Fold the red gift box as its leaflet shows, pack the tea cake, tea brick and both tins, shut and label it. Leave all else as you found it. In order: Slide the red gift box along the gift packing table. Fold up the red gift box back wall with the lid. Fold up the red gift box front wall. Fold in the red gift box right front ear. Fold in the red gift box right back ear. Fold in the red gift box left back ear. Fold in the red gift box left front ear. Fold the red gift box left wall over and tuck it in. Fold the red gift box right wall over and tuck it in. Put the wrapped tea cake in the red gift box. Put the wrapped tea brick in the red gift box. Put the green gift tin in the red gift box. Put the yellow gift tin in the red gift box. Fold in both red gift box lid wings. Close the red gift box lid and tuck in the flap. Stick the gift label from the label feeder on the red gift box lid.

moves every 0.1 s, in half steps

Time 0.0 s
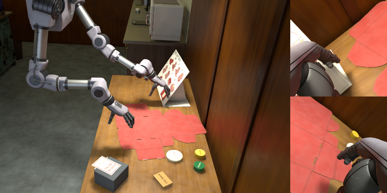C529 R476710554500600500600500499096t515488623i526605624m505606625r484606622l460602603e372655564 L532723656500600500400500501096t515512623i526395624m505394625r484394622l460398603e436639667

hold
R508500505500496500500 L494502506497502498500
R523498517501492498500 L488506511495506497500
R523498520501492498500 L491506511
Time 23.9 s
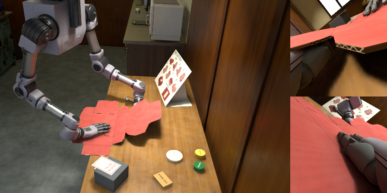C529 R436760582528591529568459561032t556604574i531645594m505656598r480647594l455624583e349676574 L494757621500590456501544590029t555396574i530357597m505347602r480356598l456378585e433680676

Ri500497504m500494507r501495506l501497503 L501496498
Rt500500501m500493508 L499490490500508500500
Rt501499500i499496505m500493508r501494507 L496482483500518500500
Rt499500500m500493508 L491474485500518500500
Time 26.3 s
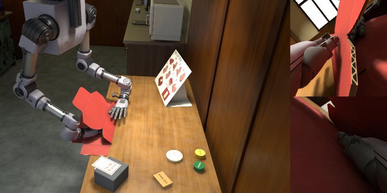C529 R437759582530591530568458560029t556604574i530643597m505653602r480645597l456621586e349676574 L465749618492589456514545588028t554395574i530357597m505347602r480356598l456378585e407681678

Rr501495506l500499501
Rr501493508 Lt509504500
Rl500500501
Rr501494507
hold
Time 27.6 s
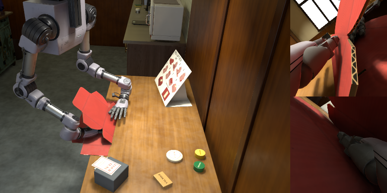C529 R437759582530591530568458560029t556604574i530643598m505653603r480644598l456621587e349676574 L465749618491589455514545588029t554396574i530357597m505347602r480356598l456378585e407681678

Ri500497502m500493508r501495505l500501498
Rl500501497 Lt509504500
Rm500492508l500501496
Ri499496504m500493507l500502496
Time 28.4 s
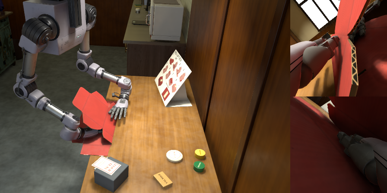C529 R437760582529591530568458560029t556604574i530643597m505653601r480645597l455623583e349676574 L465749618491589456514545588029t555396574i530357597m505347602r480356598l456378585e407681678

Rm500491509l500499503
hold
Ri499496505m500491509
hold
Rl500498502
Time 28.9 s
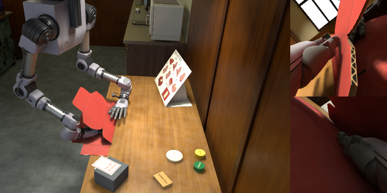C529 R437760582530591530568458560029t556604574i530643597m505653601r480645597l456623585e349676574 L465749618491589456514545588029t554396574i530357597m505347602r480356598l456378585e407681678

Ri499497504m500490510 Lt508503500
Lt507503500
Rr501493507l500500499 Lt506502500
Lt505502500
Rm500490510 Lt505501500
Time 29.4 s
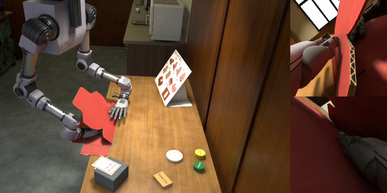C529 R437759582530591530568458560029t556604574i530643597m505653602r480645597l456622585e349676574 L465749618491589456514545588029t554396574i530357597m505347602r480356598l456378585e407681678

Lt504501500
Rl500500501 Lt502501500
Rm500490511 Lt501501500
Lt501500500
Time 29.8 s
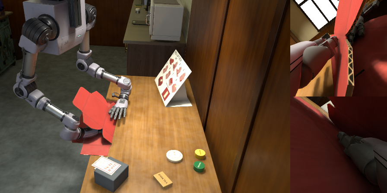C529 R437759582530591530568458560029t556604574i530643597m505653602r480645597l456622585e349676574 L465750618492589456514545588028t552395574i530357597m505347602r480356598l456378585e407681678

Rm500491510 Lt503501501
L497506501t502501501
Rm500491509 L506496499504502498500t501500501
Rm500492509 L517486496504506498500
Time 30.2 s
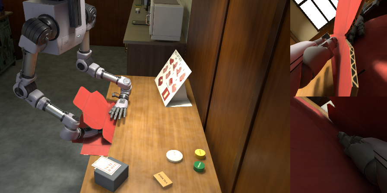C529 R437759582530591530568458560030t556604574i530643597m505654602r480645597l456622585e349676574 L465749618492589456515545588028t550395574i530357597m505347602r480356598l456378585e407681678

Ri500497503 L534480495t500500499
Rm500491509l500500499 L548478495t501501499
Rm500488512 L558486499t502501499
L565496499t504501500
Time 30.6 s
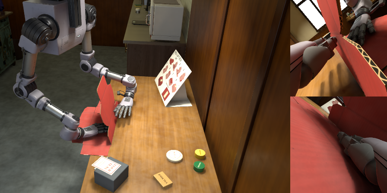C529 R436759582530591530568458560030t556604574i530643597m505654602r480645597l456622585e349676574 L475745617491590457517544588028t551395574i530357597m505347602r480356598l456378585e415682677

Rm500491509l500500501 L562508499t504501500
R493514500 L555514507
R493508500 L540516545501494498500t502500500
R493500500m500492508r501493508l500500499 L523512586504488498500
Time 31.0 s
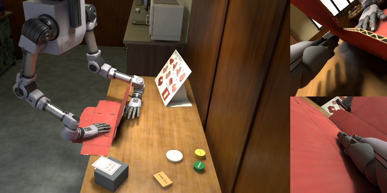C529 R437759581529591529568459561029t556604574i530643597m505653602r480644598l456622585e349676574 L487747620492590457516544589029t555396574i530357597m505347602r480356598l456378585e427681678

R492492502m500492508 L504506612507484500500
R488484500r501495506 L499500616507482500500
R469476499497502505500i500501499r501496505l500501499 L499498613508486498500
R447472497i500502497m500496503r500499501 L495494611508490498500
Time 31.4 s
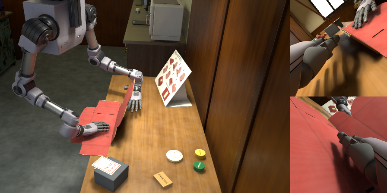C529 R434755582527592528569461561025t556604574i530641600m505646609r481639604l456621587e346674576 L488748644497592462506539592029t556396574i530357597m505347602r480356598l456378585e424676697

R422470495499502502500i500502497m500504496r500504495l500502498 L485470590513500491500
R407474493500500500500i500502498m500507493r499505494l500502498 L474446567521508485500
R398488492501494498500m500507493r499507492 L460436548526514481500
R399500490500488496500 L449440539524518482500
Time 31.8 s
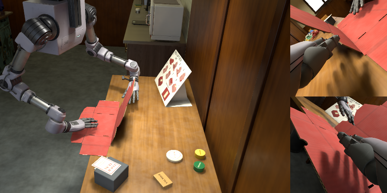C529 R415750580527592528569461561029t556604574i530644596m505652604r480641602l456623585e329665573 L483738661505597475512524596029t556396574i530357597m505347602r480356598l456378585e416666716

R405506489502484494500 L435452532519520489500
R405508489503484495500 L417466523517518496500
R400508489502484497500r500499500 L403480507511514502500
R405508489502484497500 L402494490504506505500
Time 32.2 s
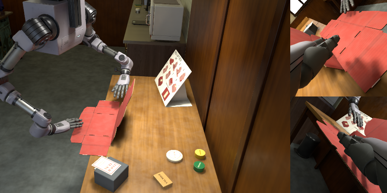C529 R395752578527591532560458568029t556604574i530643597m505653602r480642601l456623585e319658561 L466730666507599486526512596029t556396574i530357597m505347602r480356598l456378585e406654729

R420506492502486497500r500499500 L411506469498494506500
R438504493502490497500r499505494 L424514449492484505500
R463504495501494498500 L444520431486476503500
L463524424486470503500
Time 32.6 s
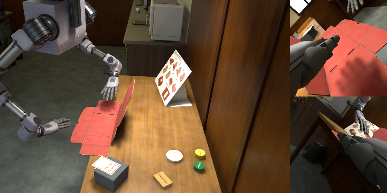C529 R381752577526590535554456572029t556604574i530643597m505653602r480641602l456623585e315653554 L450732656506598482516517597029t556396574i530357597m505347602r480356598l456378585e388657720

L483518437490476501500
R503500499 L495510456493484500500
Rr500499500 L499506480496492500500
Rr500503496
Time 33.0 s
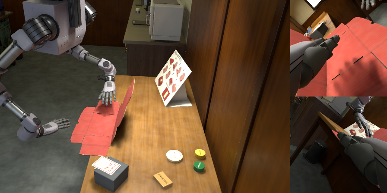C529 R381753577526590535553456572029t556604574i530643597m505653602r480641602l456623585e315653554 L448735646508597477503523597029t556396574i530357597m505347602r480356598l456378585e378662707

L500500500
hold
Lt500501500i500500501
Lt502503503i500503505m500508508r500501502
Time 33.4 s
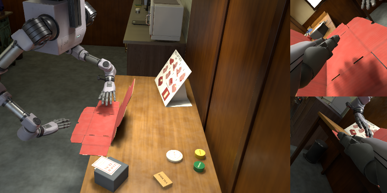C529 R381753577526590535553456572029t556604574i530643597m505653602r480642601l456623585e315653554 L448735646508597477503523597029t556396574i530357597m505347602r480356598l456378585e378662707

Lt499509510i499510511m500549525r502522517l502508508
Rr500499500 Lt493515516i497521518m500598506r507577519l510545520
Rr500503496 Lt483519516i498521516m500600457r509603480l517579498
Lt479517511i498516510m500560439r506578443l515573463
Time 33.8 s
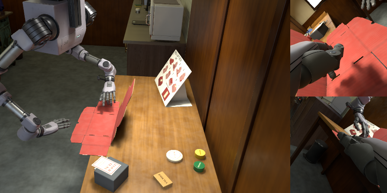C529 R381753577526590535553456572029t556604574i530643597m505653602r480640603l456623585e315653554 L448735646508597477503523597000t549410589i528376614m505445609r487432616l466425604e378662707

Lt485509503i499511506m500515456r502531444l507538453
Lt492506502i499510504l501508472
Lt497502500m500500496r500499493
R500504500 L501502498t499502501m500500498r500499498l500500496
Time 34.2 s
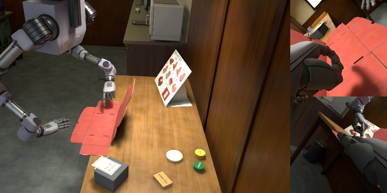C529 R381753577526590535553456572029t556604574i530643597m505653602r480642601l456623585e315653554 L448735646508597477503523597000t533421594i527389621m505460565r489463560l473464558e378662707

R502522501 L502504489
R503544502 L503508476t500501501r500500499
R508564505 L509516456501498503500l500500499
R517568506 L513522439502498504500
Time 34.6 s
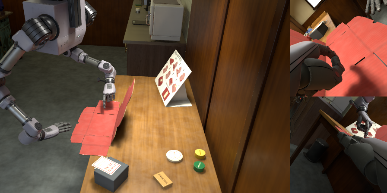C529 R382761578526590536553456572029t556604574i530643597m505653602r480642601l456623585e321659556 L448737641508597477502523597000t533422594i526390621m505460564r489463559l473464555e377666698

R537544509 L515522431502498504500
R551518513 L514522433502500504500
R551502516 L509522456502500504500
R540496511 L505524482
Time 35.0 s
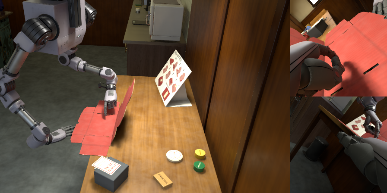C529 R391767580526590535553456572029t556604574i530643597m505653602r480642601l456623585e329666560 L451742628505598478501522598000t533422595i526390621m505460564r489463558l473464555e378673679

R522496507 L502530494
L503532495
Rl500501498 L504530493
R498498503l500500499 L503524495
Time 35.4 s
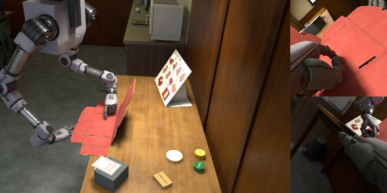C529 R393766581526590536553456572029t556604574i530643597m505653602r480642601l456623585e330667561 L452748626505597478501522598000t533422595i527388620m505460564r489463558l473464555e381674677

R490486522l500501498 L499518497i500502501
R482472536l500501499 Li500503502
R484466528l500501499 L498512499
R494462510l500501498
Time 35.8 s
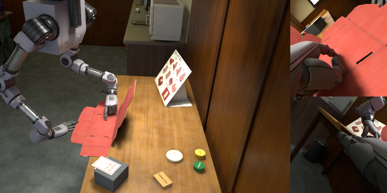C529 R391763586526590536554456572029t556604574i530643597m505653602r480642601l456621587e326663566 L452749626505597476501524597000t533422595i527383618m505460564r489463558l473464555e382675677

R506460499 L498510499i499507504
R509458496 Li499509504
R515458498l499503495 Li499510505
R521458497l499504494 Li499513506
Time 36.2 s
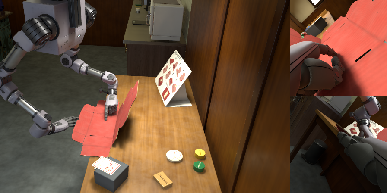C529 R392755587526590536554456572029t556604574i530643597m505653602r480642601l457618590e321659567 L453749626505597475501525597000t533422595i527381617m505460564r489463558l473464555e382675678

R528462497l499505492 Li499514506
R534466498l499506491 Li498516506
R539472499l499506490 Li498517507
R543476499l498507489 Li498517506
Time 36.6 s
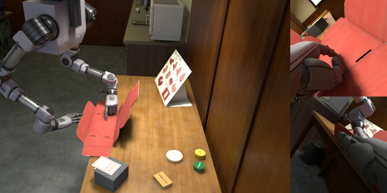C529 R398748586525590535554456572029t556604574i530643597m505653602r480642601l457618591e321659569 L453748626505597475500525597000t533422595i527383618m505460564r489463558l473464555e382675678

R546484499l498507488 Li498517506
R548490500 Li498518507
R546498499r500499500l499505493 Li498519506
R546504499r500503496 Li498520507
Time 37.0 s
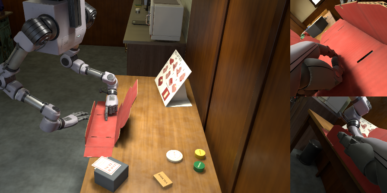C529 R408745586526590535553456572029t556604574i530643597m505653602r480641602l456623581e326663571 L453749625505597475500525597000t533422595i527384619m505460564r489463558l473464555e382675677

R543510499l499503497
R540514500 Li498521507
R536516499l500502499 Li498523507
R532520499l500500502 Li498524506
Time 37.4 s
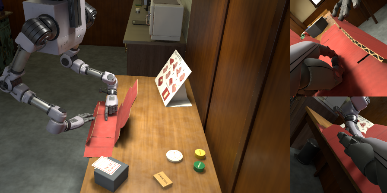C529 R416748585526590536553456572029t556604574i530643597m505653602r480642602l455626578e333667573 L453748625505597475500525597000t533422595i527385620m505460564r489463558l473464555e382675677

R526520500r500504495l501497505 Li498524506
R522518500r500504494l501497506 Li498525506
Rl501497505
R507506500r500503495 Li498525506
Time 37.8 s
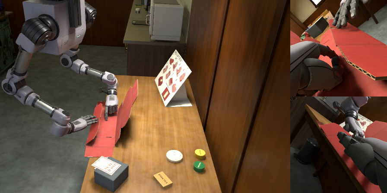C529 R419750585527589536552455573029t556604574i530643597m505653602r480643599l455624584e337670572 L453748625505597475499525597000t533422595i527387620m505460564r489463558l473464555e382675677

Rr500502495
Rr500502495l500498502 Li497525506
Rr500501496 Li497526506
R506504499500500504500r500502496
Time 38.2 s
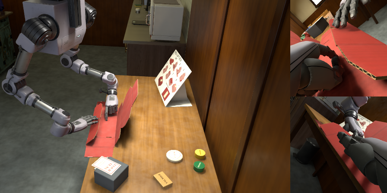C529 R420751585527589536552455573029t556604574i530643597m505653602r480645595l455623584e337670572 L453748625505597475499525597000t533422595i527388620m505460564r489463558l473464555e382675677

R507504493500498504500r500500501l500499501 Li497527506
R510504488501496503500r500501501l500498502
R510504488r500500502 Li497528506
R510504492500500504500r500498503
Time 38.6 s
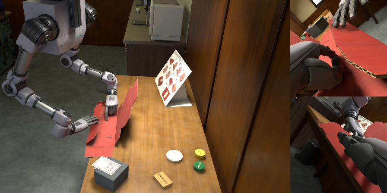C529 R421751583527589536549455574029t556604574i530643597m505653602r480647594l455623583e338671570 L453748625505597475499525597000t533422595i527388620m505460564r489463558l473464555e382675677

Rl501497503 Li497528506
R504504500501502506500 Li497528506
Rr500498502 Li497529506
Rl501497503
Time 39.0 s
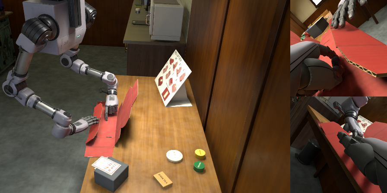C529 R421750583527589536549455575029t556604574i530643597m505653602r480645596l456623584e339671569 L453748625505597475499526597000t533422595i527388621m505460564r489463558l473464555e382675677

Rr500498502 Li497529506
Rr500498503l501495505 Li497530506
Rl501496505
Rl501496505
Rl501496505 Li497530506
Rl501497504
Rl501497504
Li497530505
Li497531505
